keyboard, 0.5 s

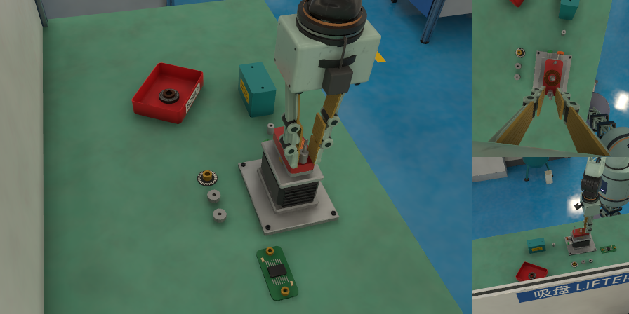R 136 570 556, 0 100 0, 96 0 27, 29. Base. Camera 732, 3 73 68, 100 -3 0

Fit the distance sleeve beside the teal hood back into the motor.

> a2 r70 w15
